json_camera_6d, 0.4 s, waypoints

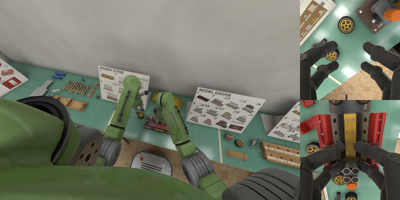R 74 132 756, 0 52 85, -25 83 -51, 13, tips 18 -15 145, 18 14 145, -18 19 146, -18 -17 146. L -88 55 741, 0 53 85, 50 74 -45, 38, tips 18 27 146, 18 -27 147, -18 -27 147, -18 27 147. Base. Camera 852, 0 -52 -85
{"right": {"position": [0.074, 0.132, 0.756], "rotation": [0.969, 0.210, -0.127, -0.246, 0.827, -0.505], "gripper": 0.013, "thumb": [0.018, -0.015, 0.145], "index": [0.018, 0.014, 0.145], "middle": [-0.018, 0.019, 0.146], "ring": [-0.018, -0.017, 0.146]}, "left": {"position": [-0.088, 0.055, 0.741], "rotation": [0.864, -0.427, 0.267, 0.504, 0.736, -0.453], "gripper": 0.038, "thumb": [0.018, 0.027, 0.146], "index": [0.018, -0.027, 0.147], "middle": [-0.018, -0.027, 0.147], "ring": [-0.018, 0.027, 0.147]}, "base": [0.000, 0.000, 0.000]}

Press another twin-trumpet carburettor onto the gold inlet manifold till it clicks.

{"right": {"position": [0.074, 0.133, 0.756], "rotation": [0.969, 0.210, -0.129, -0.246, 0.827, -0.505], "gripper": 0.000, "thumb": [0.018, -0.010, 0.143], "index": [0.018, 0.006, 0.142], "middle": [-0.018, 0.005, 0.142], "ring": [-0.018, -0.004, 0.142]}, "left": {"position": [-0.088, 0.055, 0.741], "rotation": [0.864, -0.427, 0.267, 0.504, 0.736, -0.452], "gripper": 0.038, "thumb": [0.018, 0.027, 0.146], "index": [0.018, -0.027, 0.147], "middle": [-0.018, -0.027, 0.147], "ring": [-0.018, 0.027, 0.147]}, "base": [0.000, 0.000, 0.000]}
